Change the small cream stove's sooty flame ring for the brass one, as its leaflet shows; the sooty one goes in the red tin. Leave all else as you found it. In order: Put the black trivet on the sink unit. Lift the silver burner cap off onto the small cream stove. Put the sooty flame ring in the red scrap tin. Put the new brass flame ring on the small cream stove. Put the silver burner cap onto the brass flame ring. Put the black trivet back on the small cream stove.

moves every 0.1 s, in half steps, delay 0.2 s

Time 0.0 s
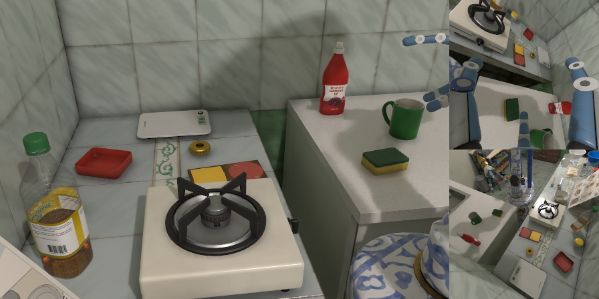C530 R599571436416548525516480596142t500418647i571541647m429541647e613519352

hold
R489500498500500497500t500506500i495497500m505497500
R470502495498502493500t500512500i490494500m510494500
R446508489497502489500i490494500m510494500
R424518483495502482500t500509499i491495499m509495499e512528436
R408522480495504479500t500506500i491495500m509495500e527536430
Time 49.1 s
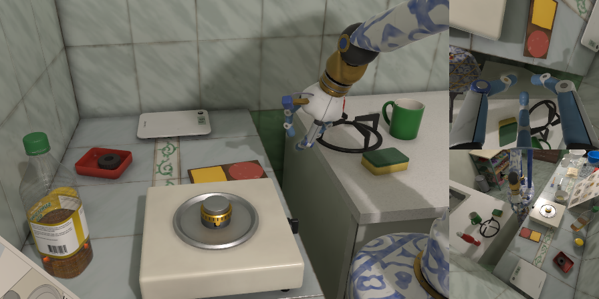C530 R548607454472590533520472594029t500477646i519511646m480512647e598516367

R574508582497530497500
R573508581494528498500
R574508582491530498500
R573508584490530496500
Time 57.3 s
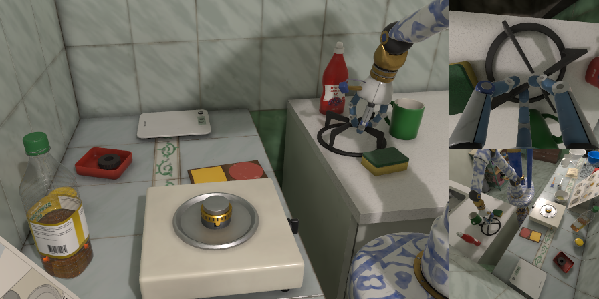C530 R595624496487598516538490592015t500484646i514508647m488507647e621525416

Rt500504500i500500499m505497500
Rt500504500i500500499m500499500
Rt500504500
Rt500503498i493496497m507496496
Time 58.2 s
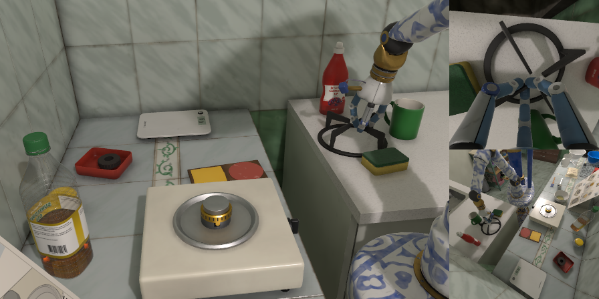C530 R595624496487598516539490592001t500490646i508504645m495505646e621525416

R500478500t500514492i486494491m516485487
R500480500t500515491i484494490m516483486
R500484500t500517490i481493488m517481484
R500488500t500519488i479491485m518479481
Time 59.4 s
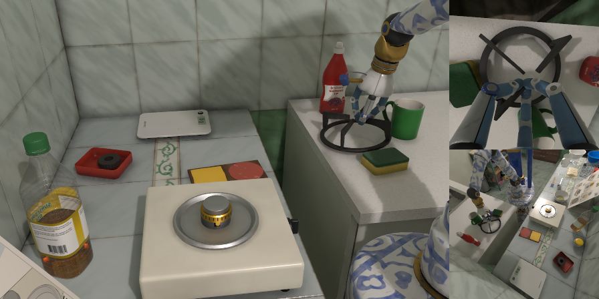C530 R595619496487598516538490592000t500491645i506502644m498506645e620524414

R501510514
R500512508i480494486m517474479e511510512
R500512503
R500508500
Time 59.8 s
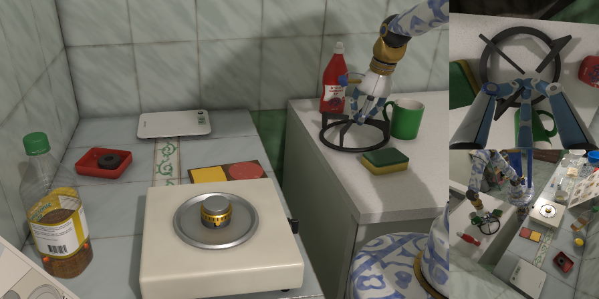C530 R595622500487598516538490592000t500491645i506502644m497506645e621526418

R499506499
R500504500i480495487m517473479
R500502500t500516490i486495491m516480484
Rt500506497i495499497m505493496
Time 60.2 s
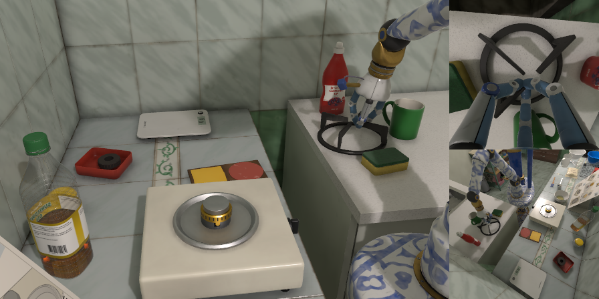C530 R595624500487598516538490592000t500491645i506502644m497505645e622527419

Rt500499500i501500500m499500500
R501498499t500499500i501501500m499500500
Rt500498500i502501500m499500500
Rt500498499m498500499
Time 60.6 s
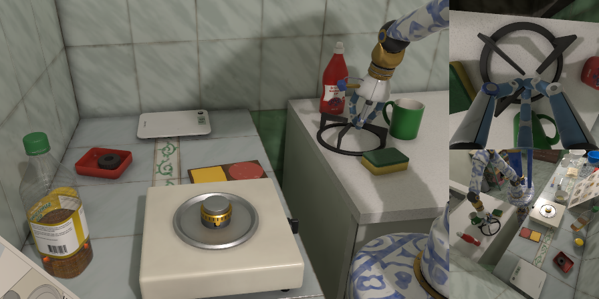C530 R595624500487598516538490592002t500489646i508502645m496507646e622527419

Rt500494499i505504500m493503499
Rt500491500i508506501m486505500
Rt500493501i508506502m487504501
Rm491502502
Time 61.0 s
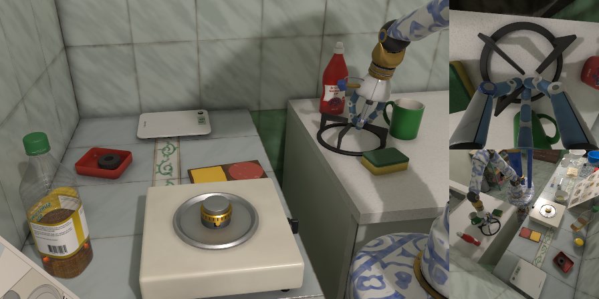C530 R595624500487598516538490592009t500485645i510504644m492508645e622527419

Rt500499501i503503501m497500501
Rt500499501i502502501
hold
hold
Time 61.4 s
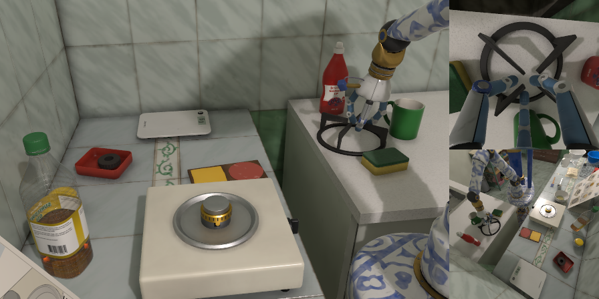C530 R595624500487598516538490592026t500479647i518510647m482511646e622527419

R500498500
R500490500
R500480500t500497500i503502500m497501500
R500474500t500492500i508504500m493504500
R500474500t500487500i512507500m488507500
R499480501500498500500t500483500i515509500m485509500
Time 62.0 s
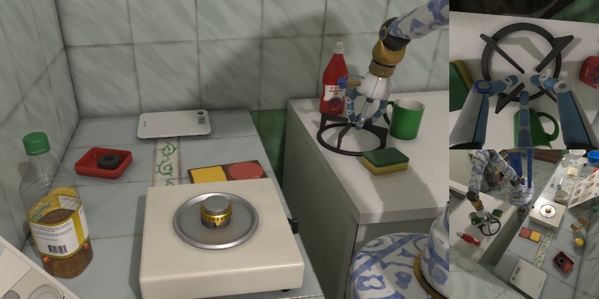C530 R595621500487598516538490592029t500478647i519511647m481511646e621526417

R497490500t500482500i516509500m484509500
R494494498499498499500t500482500i517510500m483509500
R491494498499496499500t500482500i517510500m483509500
R489494498499494499500t500487500m487507500
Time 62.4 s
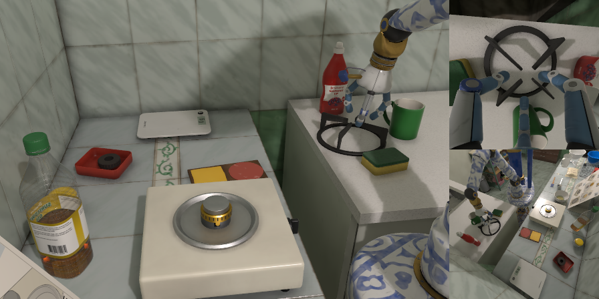C530 R595618500487598516538490592066t500458647i535520647m465520647e621525416

R487494497499494499500
R486494495499494499500
R484494494497492497500m499501500
R483496495497492497500
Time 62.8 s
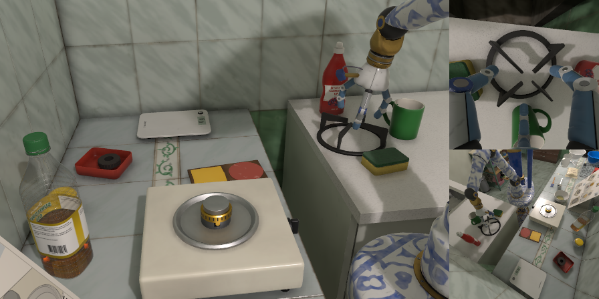C530 R592616499488598515534490594098t500443647i549529647m450528647e620525417

R481496494497492497500
R481496494497492497500
R480496496497490497500
R480498496497490497500
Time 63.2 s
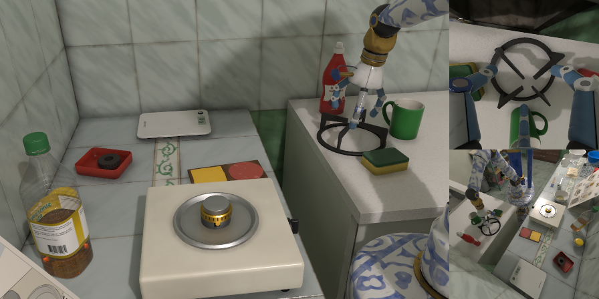C530 R588615498489599512528492596099t500442647i550529647m450529647e618526418

R481498494497492497500
R481498494497492497500
R483498495498490496500
R483500495498490496500
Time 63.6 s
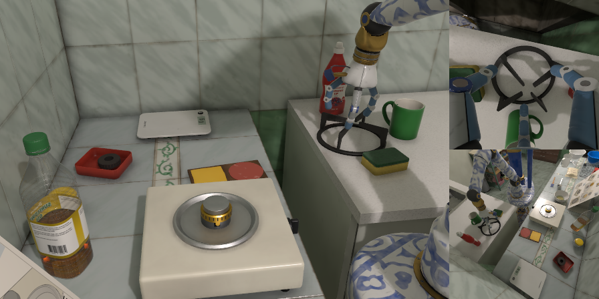C530 R584615497490599509521493598099t500442647i550529647m450529647e617526419

R483500495499492499500
R486500495499494499500
R486502495499494499500
R487502497499494499500
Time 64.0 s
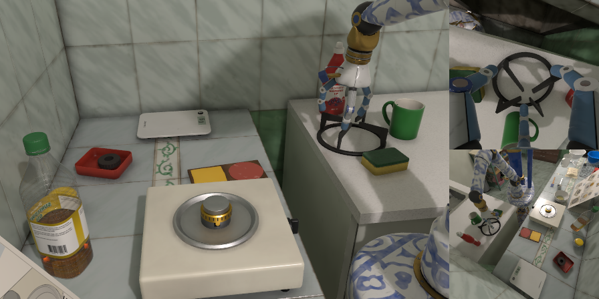C530 R580615496492599507514494599099t500442647i550529647m450529647e616527420

R491502498499496499500
R494504498499498499500
R496504499
hold
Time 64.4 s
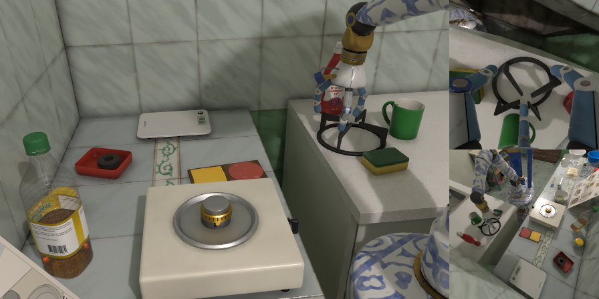C530 R578616495493600506511495599099t500442647i550529647m450529647e615527421

hold
hold
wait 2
R501512501
R501524501500504500500
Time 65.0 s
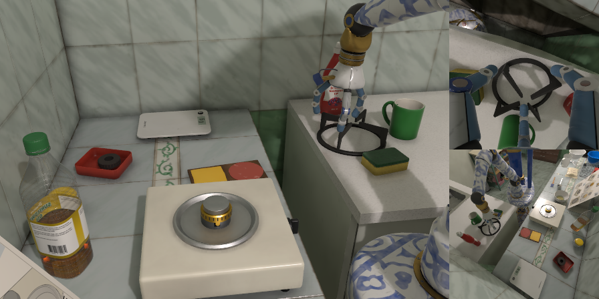C530 R578616495493600505511495599099t500442647i550529647m450529647e615527422

R501524501
R500518500
R500516500
R501516501
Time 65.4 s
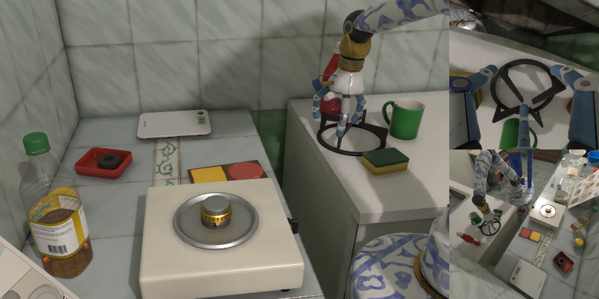C530 R578621495493600505512495599099t500442647i550529647m450529647e615529423

R501510499
hold
hold
hold
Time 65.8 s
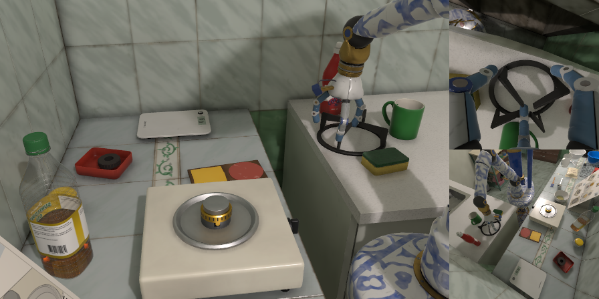C530 R578623495493600505512495599099t500442647i550529647m450529647e615529424

Rt500503500i498499500m502499500
Rt500509500i493496500m507496500
R499500501t500512500i490494500m510494500
Ri490494500m510494500
Rt500495500i490494500m499500500
Rt500498500i497498500m504497500
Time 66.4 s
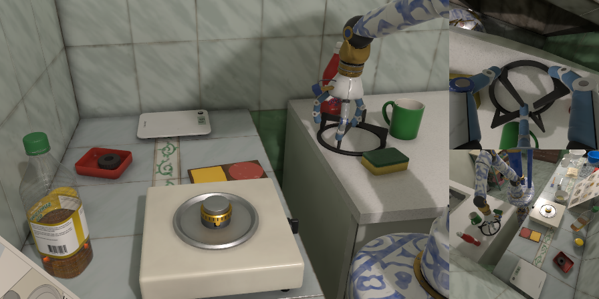C530 R578623495493600505512495599087t500449647i543525647m454527647e615529424

Rt500506499i491495498m513491499
Rt500515498i485491495m522487496
Rt500516498i484491495m522487496
Rt500521497i484491495m524483494
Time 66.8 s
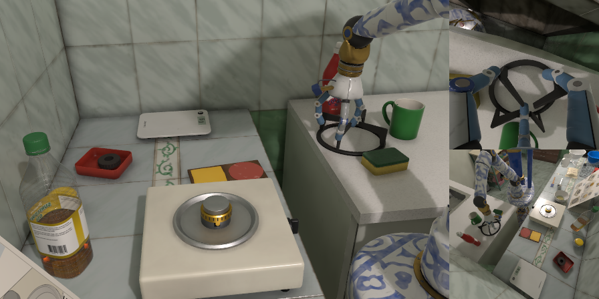C530 R578623495493600505512495599079t500448647i534520646m457526647e615529424

Rt500519496i487492496m521485493
Rt500499502i512507505m493503503
Rt500493503m486508505
Rm482510506
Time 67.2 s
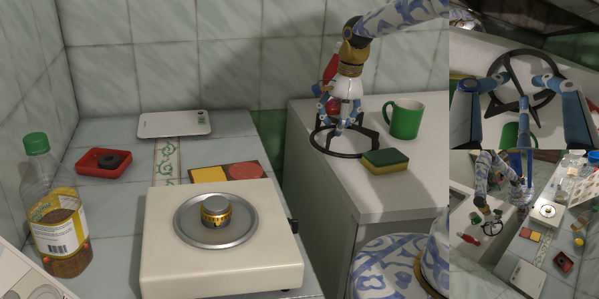C530 R578623495493600506512495599032t500470644i516509641m480512642e615529424

Ri507504501m493504501
Rt500501500i501501500m501500500
R500496500
R500492500m504498500
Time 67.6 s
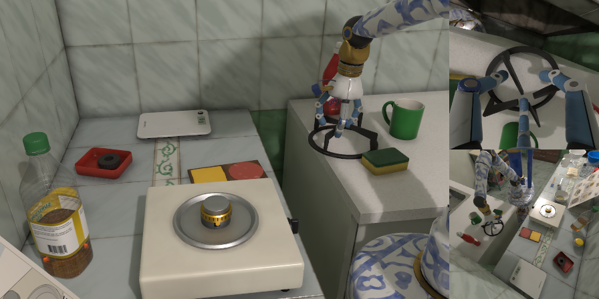C530 R578623495493600506512495599063t500461647i533519647m465520647e615529424

R500486500m502499500
R500480500t500499500i501500500m500500499
R500478500t500494500i506503500m494503500
R500478500t500488500i510506500m489506500
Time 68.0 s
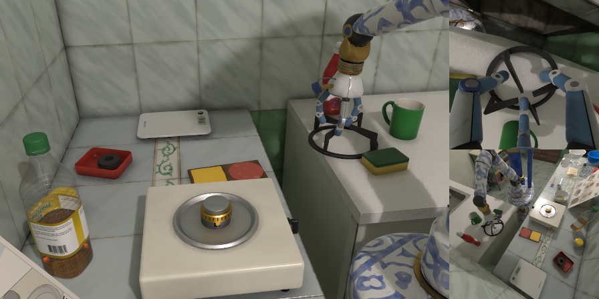C530 R578621495493600506512495599059t500462647i533519647m468518647e614528423

R500484500t500484500i514508500m485509500
R501490499500498500500t500482500i516509500m484510500
R503494500500494500500t500482500i517509500m483510500
R504496501499492499500t500481500i517510500m483509500
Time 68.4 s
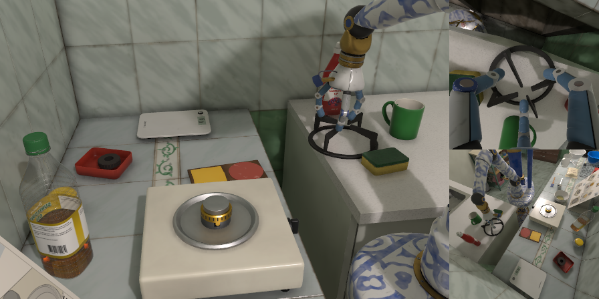C530 R578617495493600506512495599090t500446647i546526647m454527647e614527422

R504496501499488499500t500481499i516510499m484509499
R506496500501486499500t500484499i515509499m485509499
R507496498501484499500
R507496498499482499500t500495500
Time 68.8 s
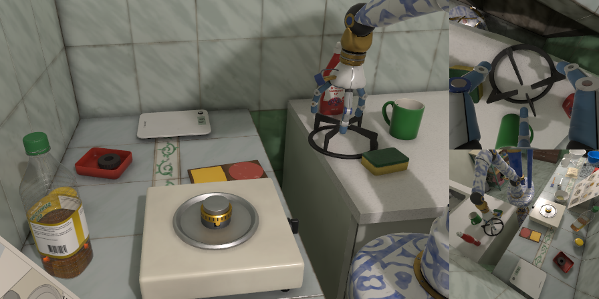C530 R579616495493600505505496600131t500426647i563537647m437536647e615528422

R507496501499480499500
R510496501500480497500
R511496499500478497500
R510498501500476497500
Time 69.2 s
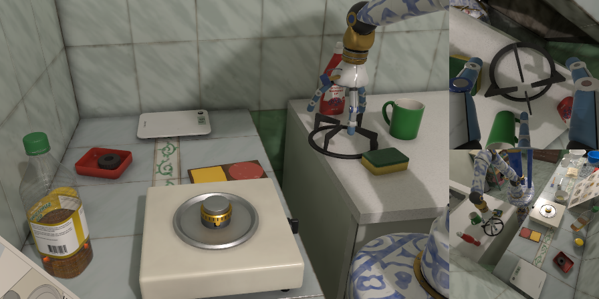C530 R580615495494600504490496599142t500418646i571541646m429541646e616528422

R510498501500476497500
R510498498500474497500
R510500498499474499500
R511500499499476499500
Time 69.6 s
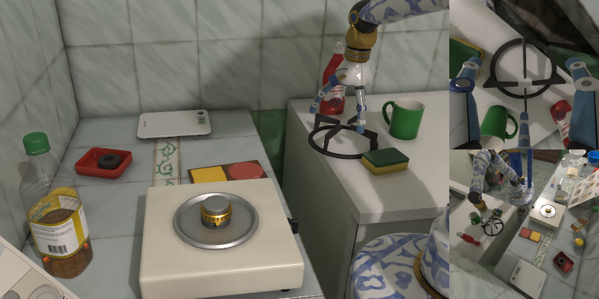C530 R583614495496600503473496596142t500418647i571541646m429541646e617528422

R511500499500476497500
R511500499500476497500
R508500500500476497500e512506505
R508500500500478497500
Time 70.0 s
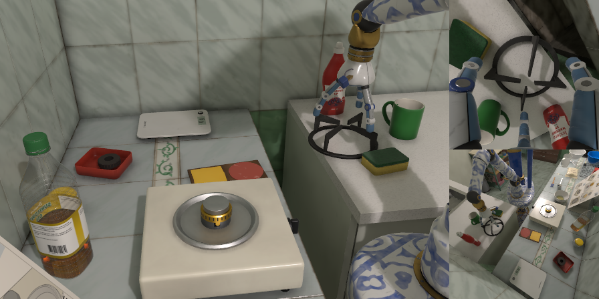C530 R585615494497600501455498589142t500418647i571541646m429541646e619529423

R508500500500480497500
R508502500499480499500
R508502500499482499500
R507502501500484497500
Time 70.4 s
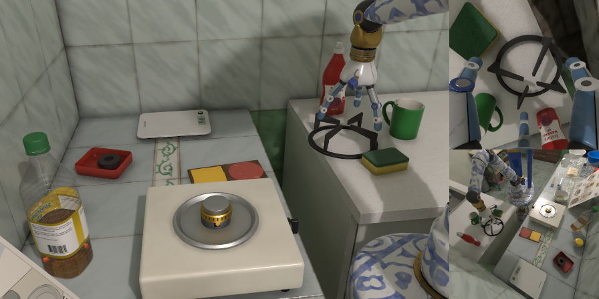C530 R587615494499600500441499581142t500418647i571541646m429541646e621530423

R506502500501486499500
R504504498500490500500
R504504498500492500500
hold
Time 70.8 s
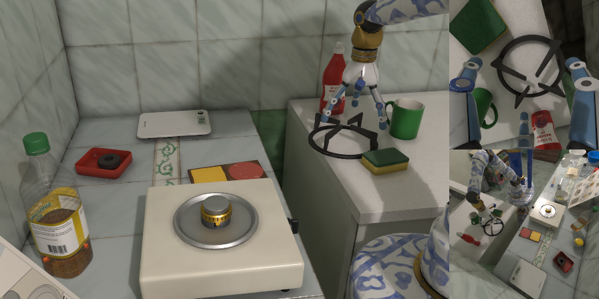C530 R589615494500600500432500573142t500418647i571541646m429541646e622530423

R500502500500498500500
hold
hold
hold
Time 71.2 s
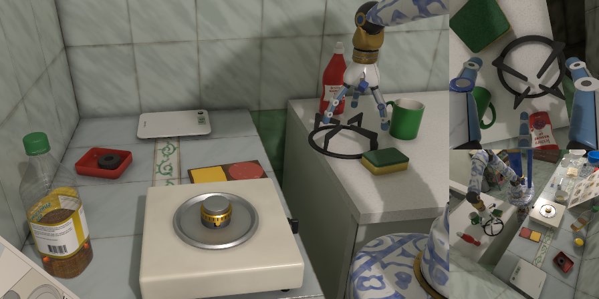C530 R589616494500600500429500571142t500418647i571541646m429541646e622530424

hold
R503510500
R504522501
R503524503
R501520501
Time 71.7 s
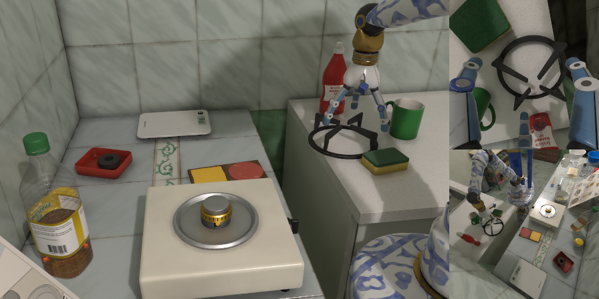C530 R589618494500600500429500571142t500418647i571541646m429541646e622531424

R500516500
R500514500
R500514500
R501514499
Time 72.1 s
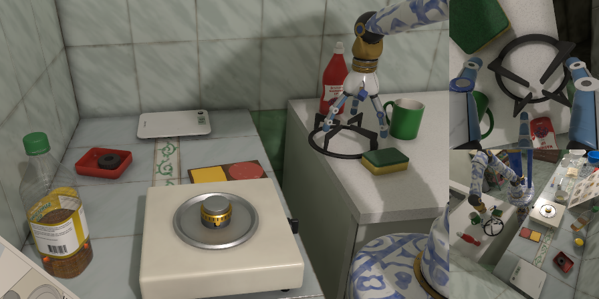C530 R589622495500600500429500571142t500418647i571541646m429541646e623532426

hold
hold
hold
R501500501t500506500i494497500m505497500
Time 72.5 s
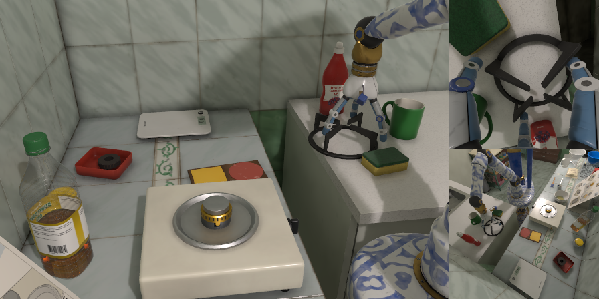C530 R590624494500600500429500571142t500418647i571541646m429541646e623532426

Rt500512500i490494500m510494500
Rt500512500i489494500m511494500
Rt500510500i490494500m510494500
Rt500499501i497497501m502498501
Rt500507503i490492503m510492503
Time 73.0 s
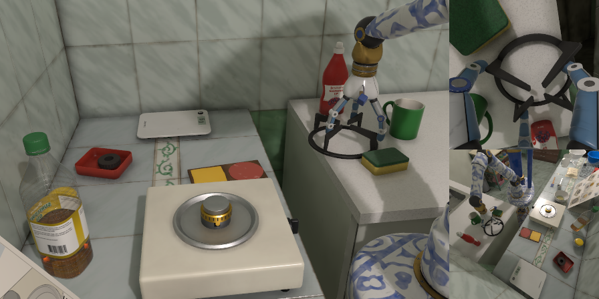C530 R590624495500600500429500571125t500427646i560536646m441536646e623532426

Rt500516504i481486503m518487503
R500500500t500520503i478484502m522485502
Rt500522503i481484500m519485500
Rt500526501i488483499m512484499
Rt500524501i492482499m507483499
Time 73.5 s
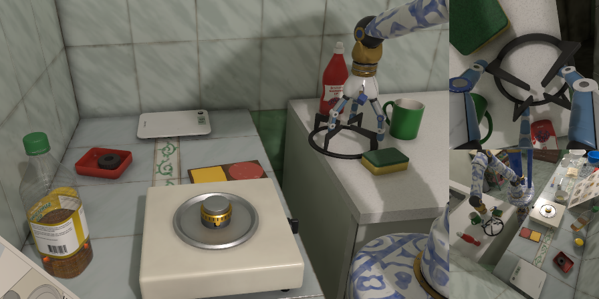C530 R590624495500600500429500571112t500426647i549534649m452533649e623532426

Rt500523502i494480499m506481499
Rt500523502m505480499
Ri495479499m504480499
Ri496480499m503481499
Ri497480499m502481499
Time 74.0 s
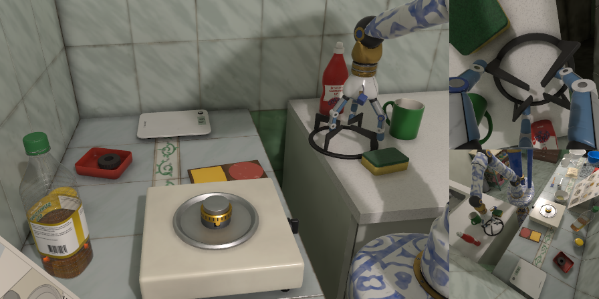C530 R590624495500600500429500571110t500425646i547532648m453532648e623532426

Ri499481499m501482499
Rt500525503i500481499m500482499
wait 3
Ri500483499m499484499
hold
hold
R500490500t500527504i499482499m500482499
R500480500
R500476500
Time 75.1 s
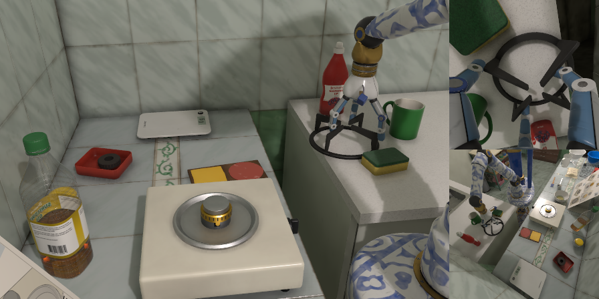C530 R590624495500600500429500571111t500423645i548531648m452530648e623532426

R500480500
R500484500
R500488500
hold
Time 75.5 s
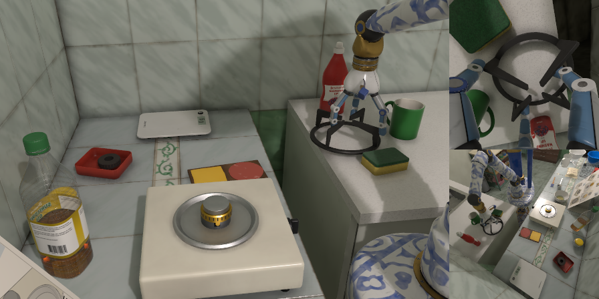C530 R590620495500600500429500571111t500423645i548531648m452530648e622531425

hold
Rt500529504i499481499
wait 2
R500478500
R497456497
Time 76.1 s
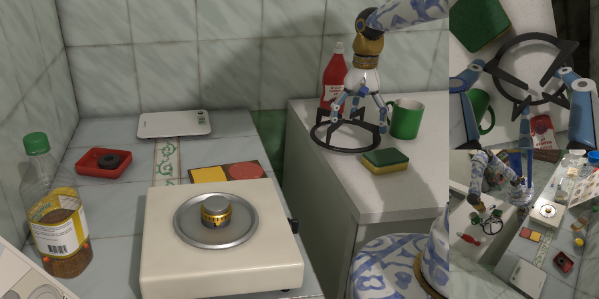C530 R590619495500600500429500571111t500423645i548530648m452530648e622531425

R481444483e492484479
R460442467500498500500e486480471
R438454450e475476467
R423470439500496500500
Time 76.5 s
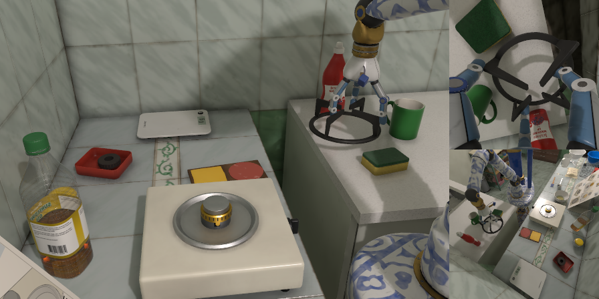C530 R585609491500600500429500570111t500423645i548530648m452530648e620527420

R415478433
R417482431
R419482431499498501500
R421482430499496501500
